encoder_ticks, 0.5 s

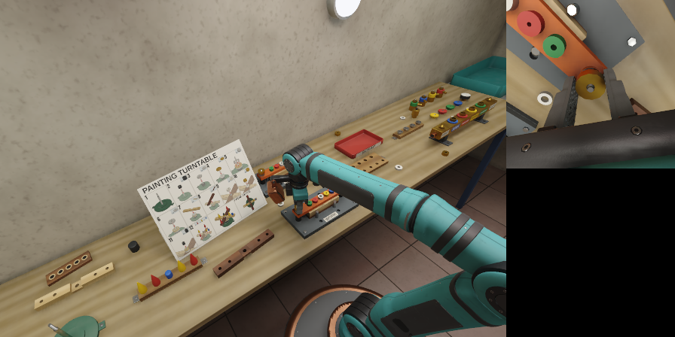R joints -58 -24 122 0 81 -54, 248 300 92, 0 0 -100, -93 -37 0, 31. Base. Camera -401 145 840, 69 34 -64, 36 -93 -11
1389,1780,3438,2048,2973,1433,31,0,0,2048

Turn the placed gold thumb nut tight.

1388,1780,3438,2048,2973,2228,0,0,0,2048
